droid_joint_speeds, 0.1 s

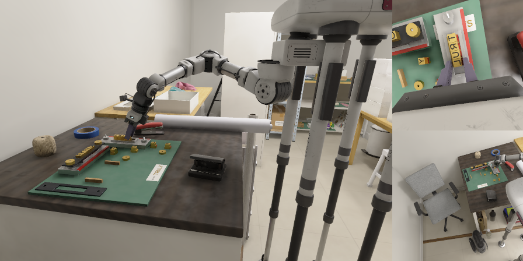R joints 48 105 -102 107 -102 63 66, 814 25 56, 41 -2 -91, -4 -100 1, 27. Torso joints 615. Base. Camera 436 917 404, 10 -94 -33, -99 -11 1

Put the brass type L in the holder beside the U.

[0.00, 0.00, 0.00, 0.00, 0.00, 0.00, 0.00, 0.71, 0.000, 0.000, 0.000, 0.00]
